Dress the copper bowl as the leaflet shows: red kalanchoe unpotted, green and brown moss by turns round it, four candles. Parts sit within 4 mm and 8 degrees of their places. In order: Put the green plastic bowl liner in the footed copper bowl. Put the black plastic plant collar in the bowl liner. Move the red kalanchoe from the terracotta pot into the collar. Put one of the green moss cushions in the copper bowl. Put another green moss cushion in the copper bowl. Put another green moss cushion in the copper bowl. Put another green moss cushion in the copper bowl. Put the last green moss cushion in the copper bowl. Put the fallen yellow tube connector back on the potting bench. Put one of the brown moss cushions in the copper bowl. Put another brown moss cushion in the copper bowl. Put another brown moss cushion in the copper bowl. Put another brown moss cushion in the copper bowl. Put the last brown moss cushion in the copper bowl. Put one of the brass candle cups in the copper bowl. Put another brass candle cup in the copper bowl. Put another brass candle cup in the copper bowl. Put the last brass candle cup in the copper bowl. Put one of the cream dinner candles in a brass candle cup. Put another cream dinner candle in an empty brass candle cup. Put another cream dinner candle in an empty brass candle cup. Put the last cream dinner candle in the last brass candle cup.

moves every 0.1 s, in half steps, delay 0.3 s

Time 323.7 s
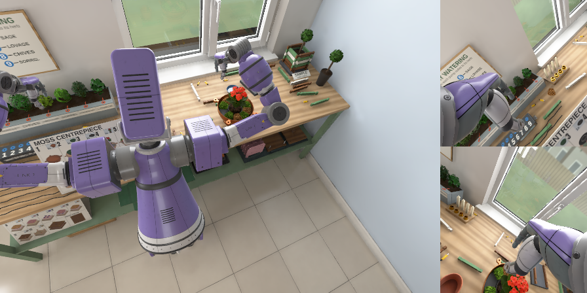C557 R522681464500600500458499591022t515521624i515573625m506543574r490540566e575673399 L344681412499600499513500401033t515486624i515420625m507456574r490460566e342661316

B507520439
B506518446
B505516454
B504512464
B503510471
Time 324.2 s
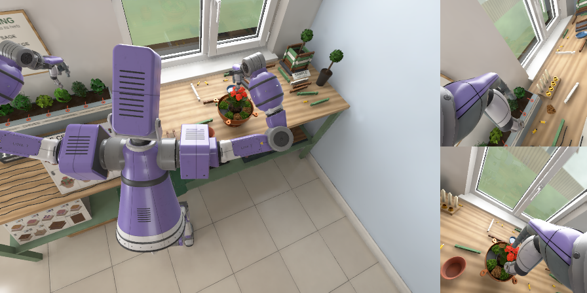C557 R539681447500600500483500599022t515521624i515573625m506543574r490540566e574673369 L354681441499600500488499401033t515486624i515420625m507456574r490460566e328661350

B502507480
B501503490
hold
hold
hold
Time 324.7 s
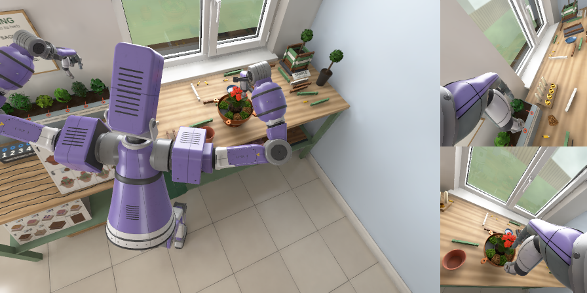C557 R545681438500600500494500600022t515521624i515573625m506543574r490540566e570673355 L361681453499600500476500403033t515486624i515420625m507456574r490460566e324661368

L498500500
hold
hold
hold
B500500499
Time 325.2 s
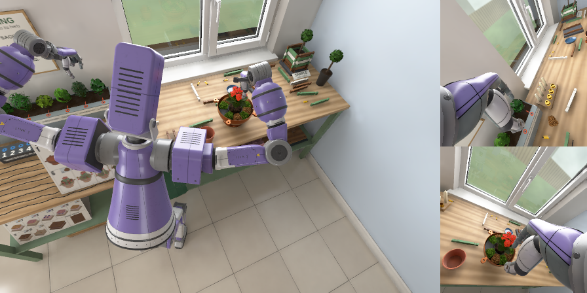C557 R546681438500600500494500600022t515521624i515573625m506543574r490540566e570673354 L361681453499600500476500403033t515486624i515420625m507456574r490460566e324661368

B500500493
B500501486
B499501485
hold
hold
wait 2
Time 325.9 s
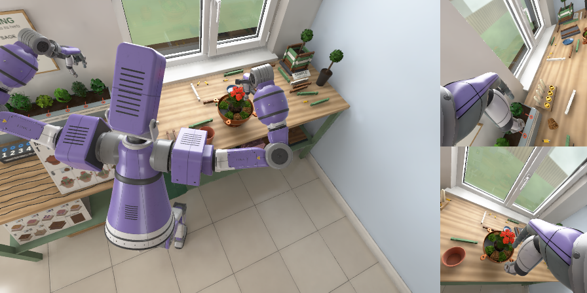C557 R548682434500600500497500600022t515521624i515573625m506543574r490540566e571672350 L364681456499600500473500404033t515486624i515420625m507456574r490460566e324661372

hold
hold
L502522501500488500500
L505546503500476500500
L507564502499470502500
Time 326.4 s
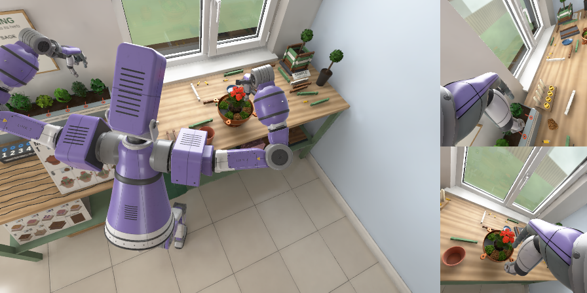C557 R549681434500600500498500600022t515521624i515573625m506543574r490540566e571673350 L364681456499600500473500404033t515486624i515420625m507456574r490460566e324661372

L507570502499466502500
L507572502500464502500
L507572504500464502500
L509572504499464502500
L509572502499464502500
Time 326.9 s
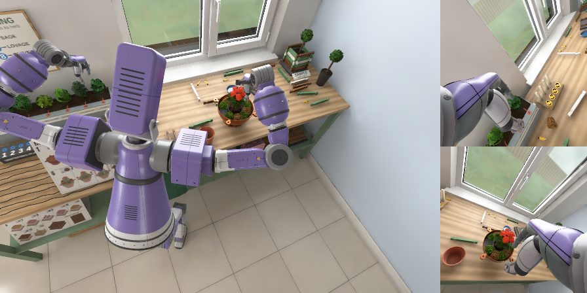C557 R549681434500600500498500600022t515521624i515573625m506543574r490540566e571672350 L366694456499600499494499400033t515486624i515420625m507456574r490460566e323664372

L507572502500464502500
L507572502500464500500
L509572504500464500500
L507570504500464502500
L507572504500464502500
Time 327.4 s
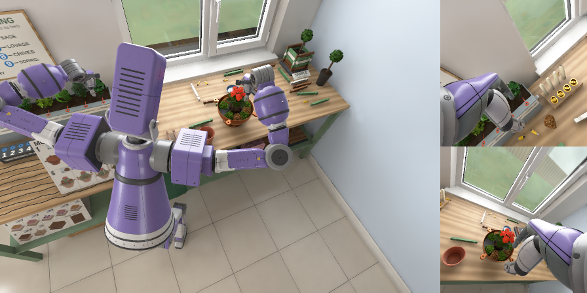C557 R549681434500600500498500600022t515521624i515573625m506543574r490540566e571672350 L368713457497600498528499404033t515486624i515420625m507456574r490460566e326659377

L507572504500464502500
L507572504500464502500
L507572502500464500500
L507574502500462500500
L507572504500462502500
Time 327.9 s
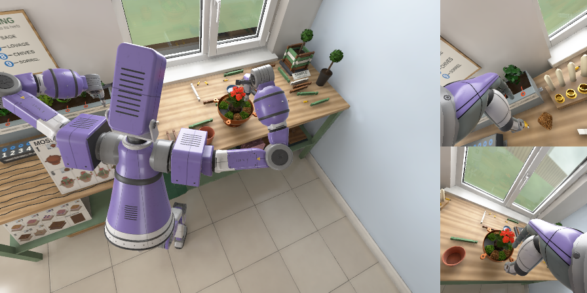C557 R549681434500600500498500600022t515521624i515573625m506543574r490540566e571672350 L370733458496600496559499419033t515486624i515420625m507456574r490460566e334653394

L507570504500464502500
L507570502500466500500
L505556503500472500500e527540543
L504544501500478502500e513542530
L502522501500488500500e503530514
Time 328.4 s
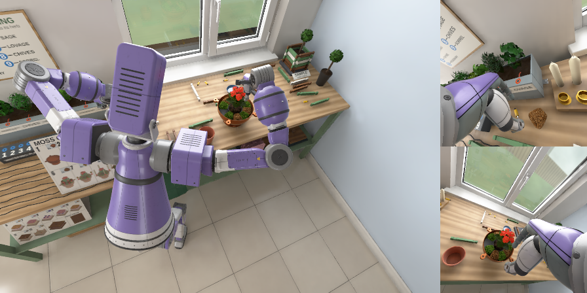C557 R549681434500600500498500600022t515521624i515573625m506543574r490540566e571672350 L372753459497600495583500444033t515486624i515420625m507456574r490460566e347658413

hold
L500500500
hold
L500504502
L502520510
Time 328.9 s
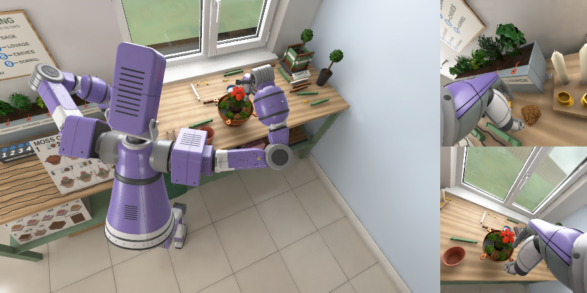C557 R549681434500600500498500600022t515521624i515573625m506543574r490540566e571672350 L373763460497600494591500459033t515486624i515420625m507456574r490460566e350665420

L507542519500502500500e509540518
Re500502500 L508560523e514554523
L507566519500502500500e521550526
L505556513
L500544502
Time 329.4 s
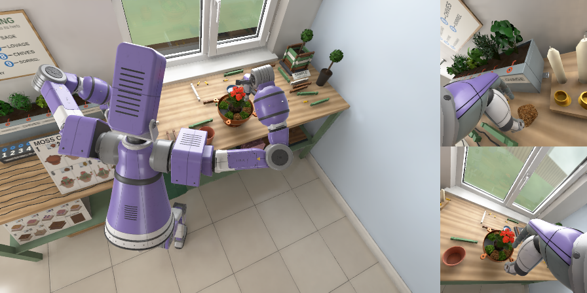C557 R549682434500600500498500600022t515521624i515573625m506543574r490540566e571672350 L373767462497600494591500458033t515486624i515420625m507456574r490460566e352669423

L500520500
hold
hold
hold
Lt500495500i500505500
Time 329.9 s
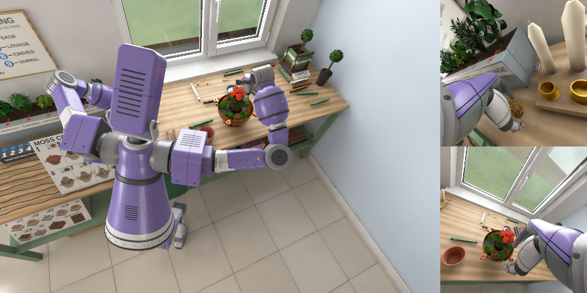C557 R549681434500600500498500600022t515521624i515573625m506543574r490540566e570673350 L374780464497600494590500457033t515486624i515420625m507456574r490460566e356679427

hold
Lt500495500i500505500
Lt500496500i500506500
Lt500496500
Li500506500
Lt500496500i500506500
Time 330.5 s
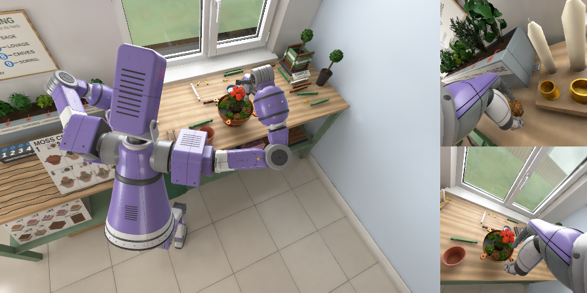C557 R549681434500600500498500600022t515521624i515573625m506543574r490540566e570673350 L374781464497600494590500457025t515481624i515425625m507456574r490460566e356679427

Lt500496500i500506500
Lt500499500i500503500
Lt500496499i501504498m500500498r500500498
Lm500500497r500500497
Lt501493499i501506499m500500497
Lm500500497r500500497
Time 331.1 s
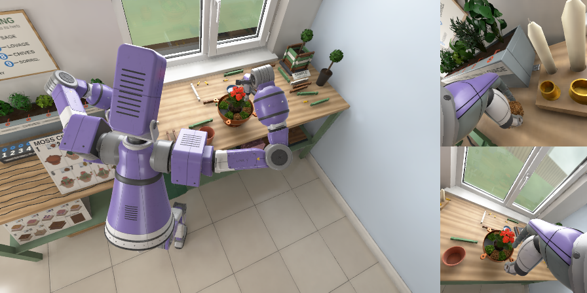C557 R549681434500600500498500600022t515521624i515573625m506543574r490540566e570673350 L374781464497600494590500457019t515478625i515431626m507456574r490460566e356679427

Lm500500497r500499498
Li500507499m500500497r500499498
L500484500500506500500t500495499
L500454500500518500500r500500499
L500428500500526500500t500494499r500500499
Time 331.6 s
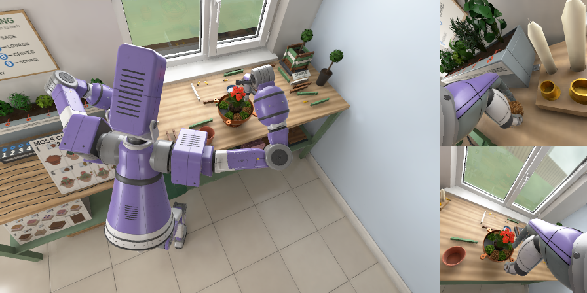C557 R549681434500600500498500600022t515521624i515573625m506543574r490540566e570673350 L374781464497600494590500457017t515477624i515432626m507456570r490459562e356679427

L500412500500532500500m500500499
L499412496500534500500t500493499i501507498r500500499
L498418492500536502500t500492499i501508498m500499498r500499498
L495432489499536502500m500499498
L494444485499536502500t500491498r500499498
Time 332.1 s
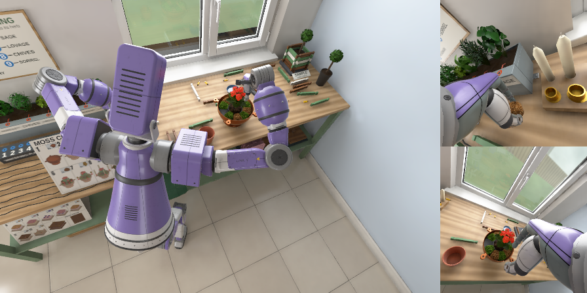C557 R549681434500600500498500600022t515521624i515573625m506543574r490540566e570673350 L374767464496600494581500442017t515477624i515433626m507456568r490459560e349669420

L493454481499536502500m500500499
L493458479500536502500
L493460479500536502500
L493460479499534502500
L490460478499534502500
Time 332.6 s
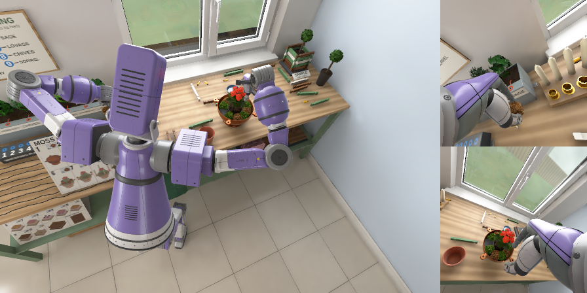C557 R549682434500600500498500600022t515521624i515573625m506543574r490540566e570673350 L373748461493600496556501417015t515475624i515434625m507455565r490458558e337662404

L490460478500534502500
L493464481500532502500
L494472485499526502500t500494499m500500499e476604454
L498484490499518502500
hold
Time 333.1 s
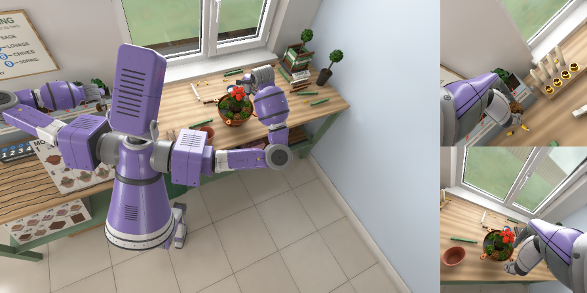C557 R549682434500600500498500600022t515521624i515573625m506543574r490540566e570673350 L370737455490600500526502404014t515475624i515434625m507455565r490457557e324672384

L500500498
L500498500500500502500
hold
hold
R500494500 L500494500
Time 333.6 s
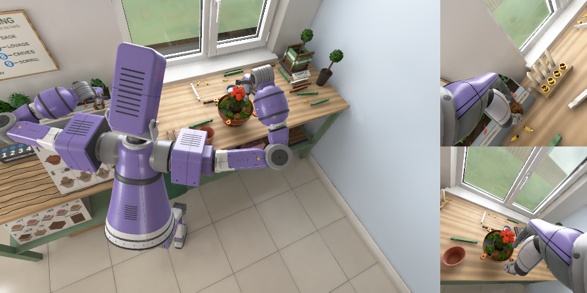C557 R549682434500600500498500600022t515521624i515573625m506543574r490540566e571672350 L370733453489599501513502401014t515475624i515435625m507455564r490457557e321690378

R500478498502500500500e498472490 L500476500502500500500e499478496
R499458496e495444481 L500458500e501418494
R499442494502500500500e492426477 L498444500502500500500e502378491
R499450496e491428480 L498450499e504390493
R500456500502500500500e491434480 L500454500e507412494
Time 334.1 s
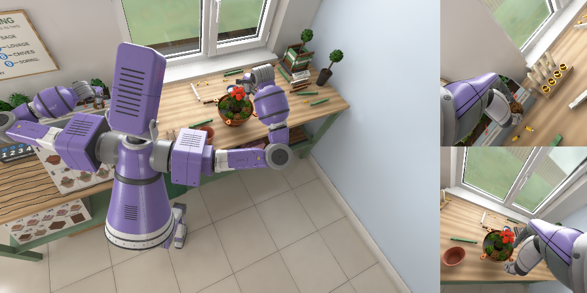C557 R549680434500600501498499600022t515521624i515573625m506543574r490540566e570670349 L370731453489599501513503401014t515475624i515435625m507455564r490457557e321687378

R500468500e494444483 L500468500e508428498
R500470500500500500500e491436482 L500468500e508424500
R501476504498500500500e489424480 L500474502t501494499e514414505
R502494508496500501500e488438486 L500494500498500500500e515430511
R501508506e495472495 L500508500
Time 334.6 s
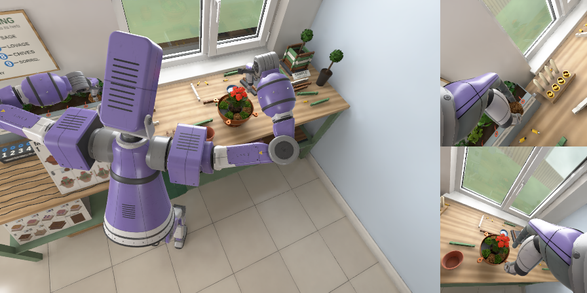C557 R548666433501600502498498600022t515521624i515573625m506543574r490540566e568652344 L370718453489599502513503401014t515475624i515435625m507455564r490457557e323660376

hold
hold
R500496498
hold
B501498499
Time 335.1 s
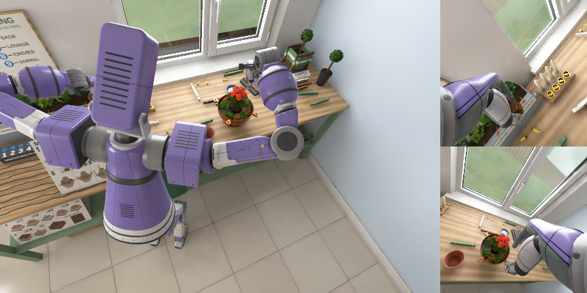C557 R549664434500600500498500600022t515521624i515573625m506543574r490540566e566639341 L370716453489599501513502401014t515475624i515435625m507455564r490457557e325646378

B502495497
B503490494
B505485490
B507480488
B508476485
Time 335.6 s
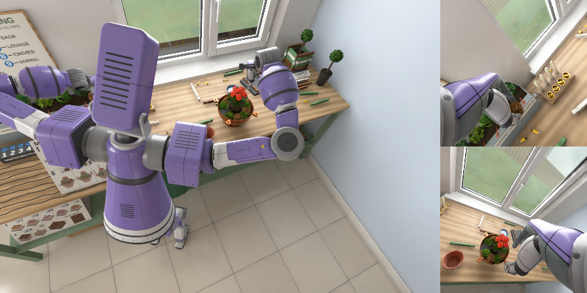C557 R550664434500600500498500600022t515521624i515573625m506543574r490540566e567640341 L371716453489599501512503401014t515475624i515435625m507455564r490457557e326646379

B509473483
B510470481
B511468480
L502500499 B511465479
B512463477
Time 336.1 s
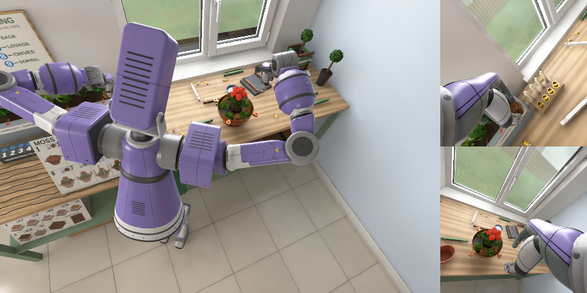C557 R566664431500600500503500600022t515521624i515573625m506543574r490540566e579640337 L389716459489599502507503400014t515475624i515435625m507455564r490457557e340646387

B512463477
B512463476
B512464477
B512465478
B511466479
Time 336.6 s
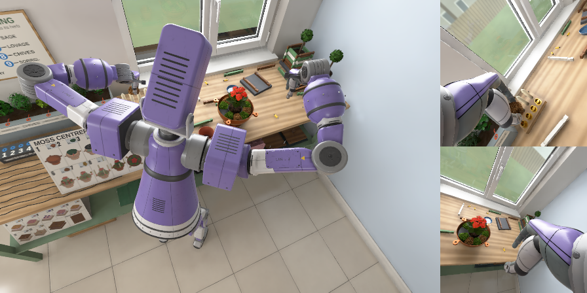C557 R593664423500600500511500599022t515521624i515573625m506543574r490540566e598640329 L419716467489599503499503400014t515475624i515435625m507455564r490457557e364646399

B510469481
B510471482
B509475484
B507479487
B505483490
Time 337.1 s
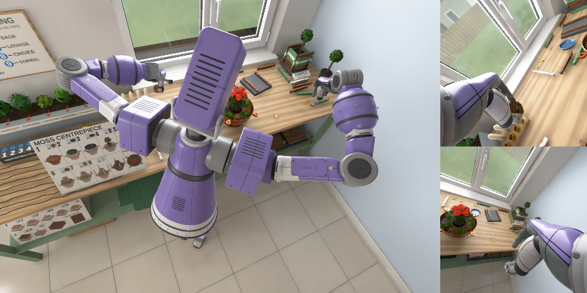C557 R619664415500600500519500598022t515521624i515573625m506543574r490540566e616640320 L449716472489599503491502400014t515475624i515435625m507455564r490457557e389646408

B504488492
B503493495
hold
hold
hold
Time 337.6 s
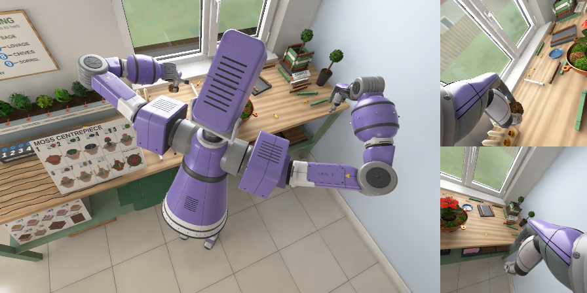C557 R634664408500600500524500597022t515521624i515573625m506543574r490540566e626640314 L466716473489599504486503401014t515475624i515435625m507455564r490457557e403646413

hold
hold
hold
hold
hold
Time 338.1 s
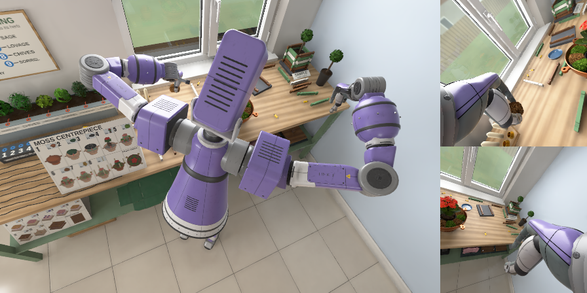C557 R634664408500600500524500597022t515521624i515573625m506543574r490540566e626640314 L467716474489599504486503401014t515475624i515435625m507455564r490457557e404646413

hold
B499503500
B498505500
B499504500
hold
hold
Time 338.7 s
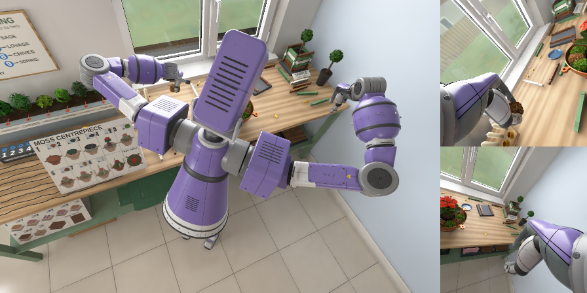C557 R634664408500600500524500597022t515521624i515573625m506543574r490540566e626640314 L467716474489599504486503401014t515475624i515435625m507455564r490457557e404646414

hold
hold
hold
hold
hold
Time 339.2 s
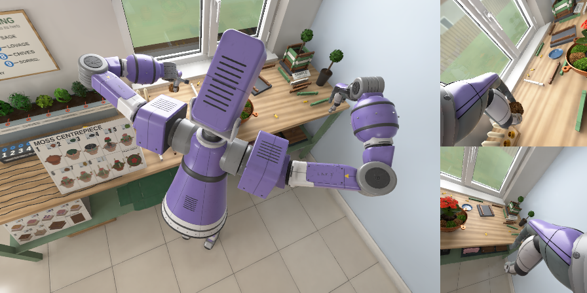C557 R633664408500600500524500597022t515521624i515573625m506543574r490540566e625640314 L466716474489599504486503401014t515475624i515435625m507455564r490457557e403646414

L499498503502502499500
L492484518506508494500
L483470535512514489500
L481462545516520487500e460632465
L484462550516524484500e478668473
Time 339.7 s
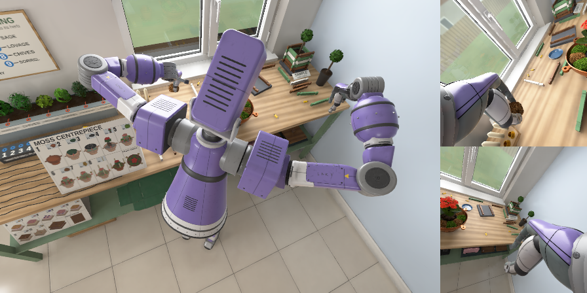C557 R633664408500600500524500597022t515521624i515573625m506543574r490540566e625640314 L466715474490599505485503401014t515475624i515435625m507455564r490457557e402646413

L491468546514520483500e497612486
L503472542512516484500
L522484531506510485500
L533492518499502487500e508358518
L540500510496496489500e521358521
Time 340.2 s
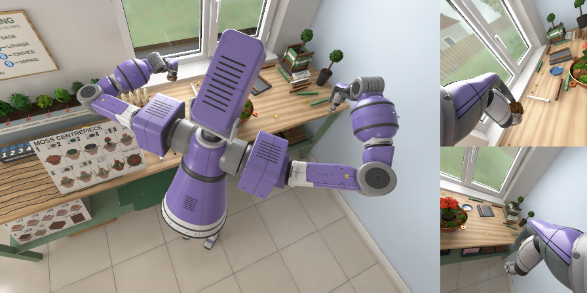C557 R633664408500600500524499597022t515521624i515573625m506543574r490540566e625639314 L462706486505598518470518406014t515475624i515435625m507455564r490457557e396675406

L560512505492496486500e539402538
L583516504488492482500
L600524499483490482500
L605526496482490480500
L608526497482488480500
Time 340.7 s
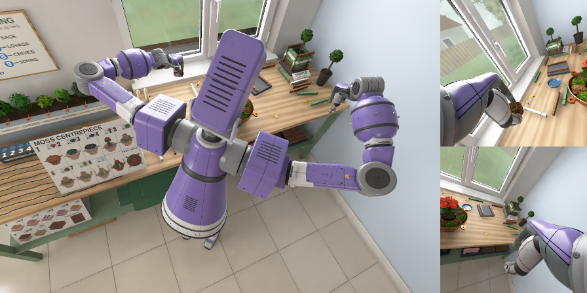C557 R633664408500600500524499597022t515521624i515573625m506543574r490540566e625639314 L472704491517597517470522407014t515475624i515435625m507455564r490457557e400649412

L606526498480488481500
L600526495482486480500
L591530490485484481500
L580538483488480486500
L563544474492476490500
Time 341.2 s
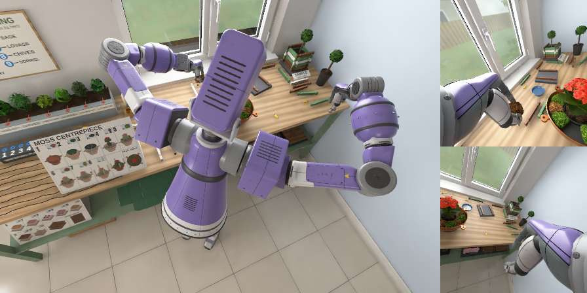C557 R633664408500600500524500597022t515521624i515573625m506543574r490540566e625639314 L501711491533594503483509402014t515475624i515435625m507455564r490457557e421639430

L548554464496470493500
L536562457498466497500
L529564454499464498500
L528564452502464499500e562552529
L526558456502466499500e564554524
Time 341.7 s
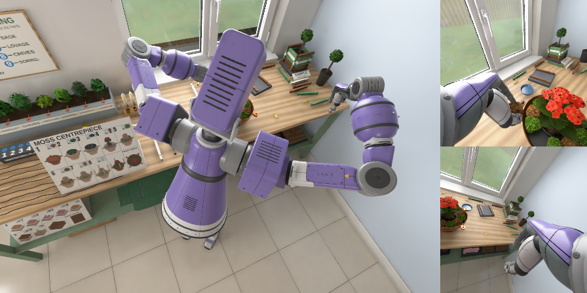C557 R633664408500600500524500597022t515521624i515573625m506543574r490540566e625639314 L521722485543590502504500400014t515475624i515435625m507455564r490457557e437645441

L520548461500472500500
L513532474500482500500
L505516488500492500500
L501504497
hold
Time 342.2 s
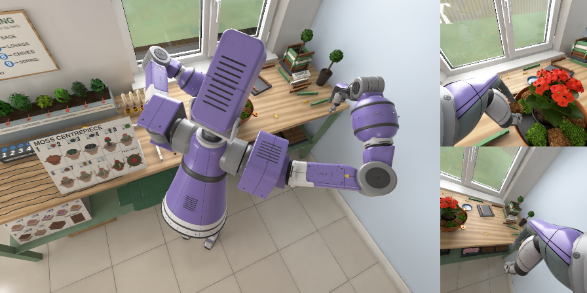C557 R633664408500600500524500597022t515521624i515573625m506543574r490540566e625639314 L528738474541590516535500406014t515475624i515435625m507455564r490457557e453658448

hold
L503504505
hold
hold
hold
hold
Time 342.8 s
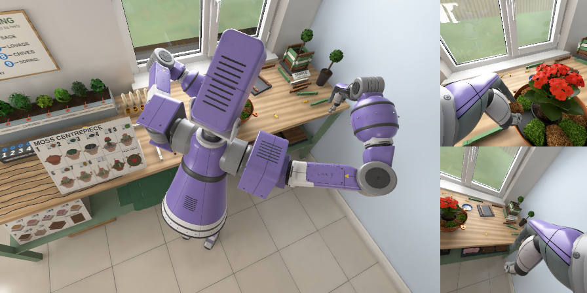C557 R633664408500600500524500597022t515521624i515573625m506543574r490540566e625639314 L529741473541590517538500408014t515475624i515435625m507455564r490457557e456660448

R500504500 L501498502
R501512502e502512503 L501496502e496504505
R502520503498500501500e504522507 Le493508508
R501526502e507532508 Le492514511
R500522500e506538506 Le491512509
R500528500e508546507 L500496500e491516512
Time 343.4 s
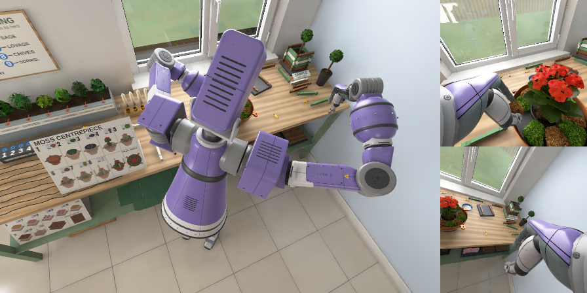C557 R633666408500600500524500597022t515521624i515573625m506543574r490540566e625640314 L529741473541590517538500408014t515475624i515435625m507455564r490457557e456660449

R500534500e509552509 L500496500e490520510
R500536500e508552507 Le490520510
R500536500e507554508 Le491522509
R499538498e508558510 Le490526508
R499538498e507556508 L500498500e490524506
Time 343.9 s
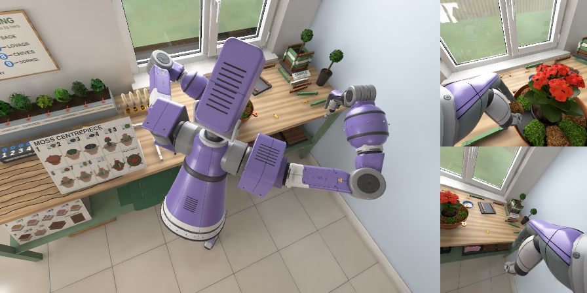C557 R633674409500600500524500597022t515521624i515573625m506543574r490540566e627652316 L529740473541590517538500408014t515475624i515435625m507455564r490457557e453665452

R499540498e506554506 Le491524505
R499540498e506554506 Le492524502
R500538500e506552506 Le492524502
R500536500e503546505 L500500500e494522501
R499534498e503544505 L500502500e493524499
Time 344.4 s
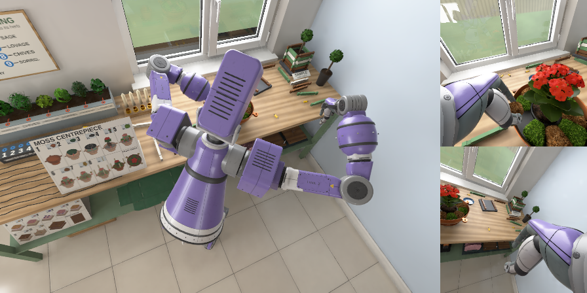C557 R633686409500600500524500597022t515521624i515573625m506543574r490540566e629668318 L529740473541590517538500408014t515475624i515435625m507455564r490457557e451671453

R499528498e502538503 Le493522499
R500524500e501532502 L500500500e496518500
R500522500500500500500e501526502 L500502500e497514499
R500516500e502520499 Le499508498
R500512500e501514497 L500502500
